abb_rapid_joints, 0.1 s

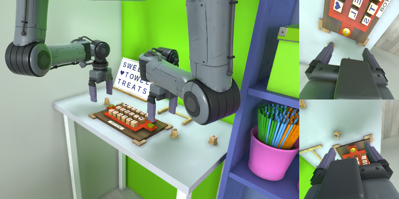R joints 4 13 -65 104 66 -100 101, 276 -37 103, 1 0 -100, -98 18 -1, 94. L joints -23 -11 23 115 -40 -90 -67, 267 294 83, 0 -1 -100, -99 -15 0, 94. Torso joints 621. Base. Camera -355 -475 495, 72 57 -40, 63 -77 4
T_ROB_R: MoveAbsJ [3.9,13.0,-64.8,104.3,65.5,-99.6,100.6], vmax, fine, tool0;
T_ROB_R: g_MoveTo 93.6;
T_ROB_L: MoveAbsJ [-23.0,-10.6,22.9,115.1,-39.9,-89.9,-66.7], vmax, fine, tool0;
T_ROB_L: g_MoveTo 93.7;
Set_torso [620.7];
Set_base [0.0,0.0,0.0];

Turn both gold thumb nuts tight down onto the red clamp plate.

T_ROB_R: MoveAbsJ [2.9,14.4,-63.6,105.7,65.7,-99.5,99.4], vmax, fine, tool0;
T_ROB_L: MoveAbsJ [-24.8,-9.9,21.6,116.0,-32.4,-89.1,-54.9], vmax, fine, tool0;
